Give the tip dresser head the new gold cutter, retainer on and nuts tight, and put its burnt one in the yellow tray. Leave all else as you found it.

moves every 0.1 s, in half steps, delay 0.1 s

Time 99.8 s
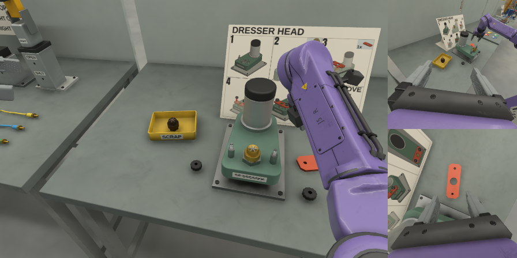C541 R572610358538592508522499403063e539572271 L410555359586538534535505406094e290563310

R573574512504536493500
R549564508503526495500
R526546503
R510530502
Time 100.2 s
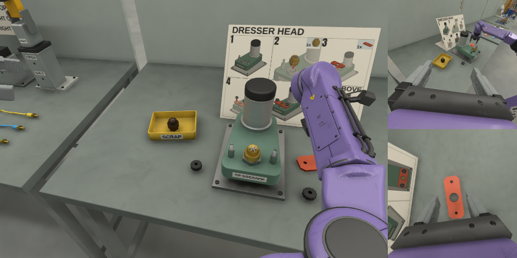C541 R582621359542591502504500400063e538574277 L410555359586538534535505406094e290563310

R502514500
hold
R500502500
hold
hold
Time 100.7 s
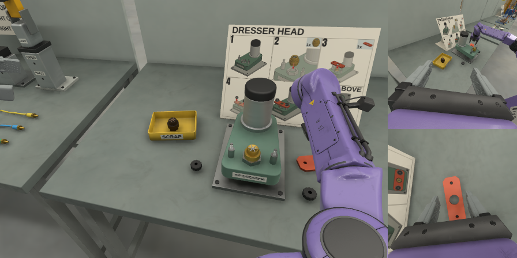C541 R583624360542591502504500400063e539575278 L410555359586538534535505406094e290563310

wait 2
R500508498
R500518498
R500532498
R498542500
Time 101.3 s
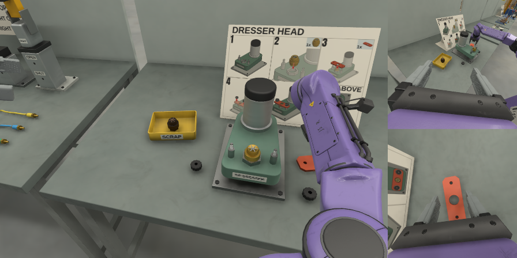C541 R583626359542591502504500400063e539576277 L410555359586538534535505406094e290563310

R498540500
R498530500
R500516500
hold
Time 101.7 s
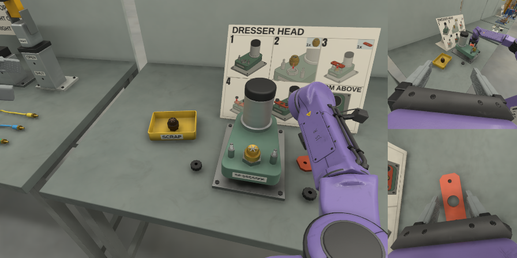C541 R583632359542591502504500400063e539578277 L410555359586538534535505406094e290563310

hold
hold
R500498500500500500478
hold
hold
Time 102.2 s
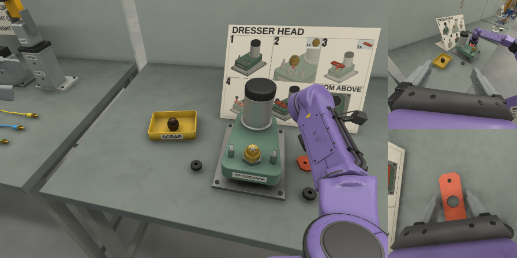C541 R583633359542591502504500400049e539578277 L410555359586538534535505406094e290563310

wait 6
R498498500
hold
hold
hold
R500490500
R498480500
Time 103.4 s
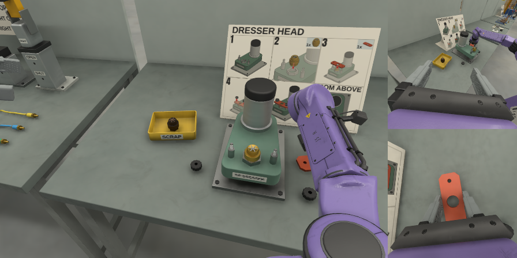C541 R583633359542591502504500400049e539578277 L410555359586538534535505406094e290563310

R490456498500502500500
R480434496500506500500
R467412493500510500500
R457398491498512500500
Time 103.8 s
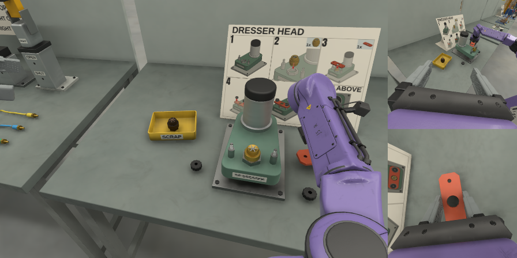C541 R581624359542591501502500400049e539576277 L410555359586538534535505406094e290563310

R449390490498514500500
R447390490498514500500
R441398488500516500500
R434410485500516500500
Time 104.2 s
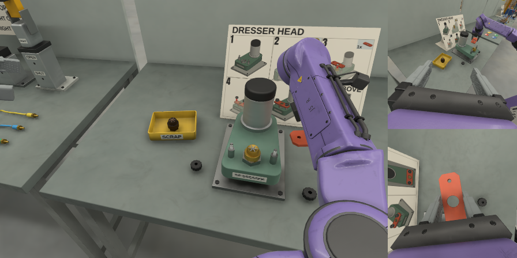C541 R571603357542591497492500400049e537567277 L410555359586538534535505406094e290563310

R416436483500516500500
R400464480498516502500
R388486480498516502500
R384498477498514502500
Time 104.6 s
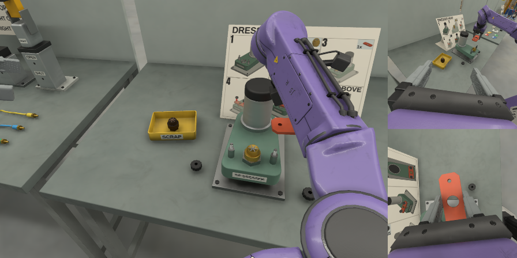C541 R556594354542591494484501401049e535563276 L410555359586538534535505406094e290563310

R386508477498514500500
R392512479500514500500
R414522483500512500500
R437528488500508502500
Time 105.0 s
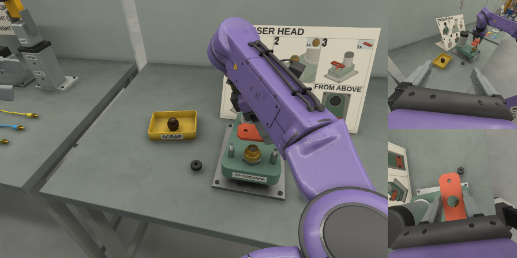C541 R536595350542590490475501403049e534560276 L410555359586538534535505406094e290563310

R467528493
R486522497
R496512499
hold
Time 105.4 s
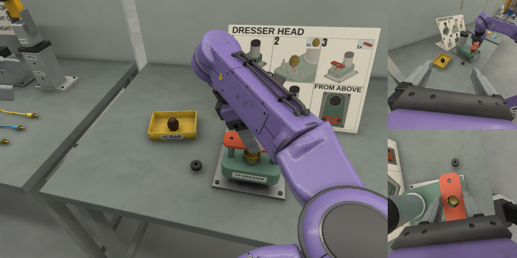C541 R530600349541591489473500404049e534562277 L410555359586538534535505406094e290563310

hold
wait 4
R500500500
R502504498
R502508498
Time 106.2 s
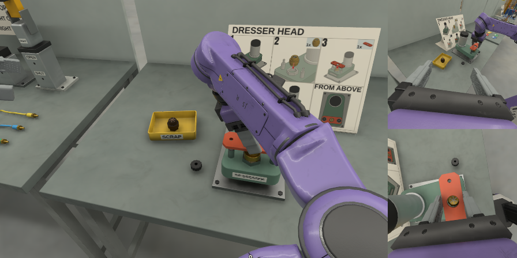C541 R530600349541591489473500404049e534562277 L410555359586538534535505406094e290563310

R502510498
R500510500
R500510500
R498512500
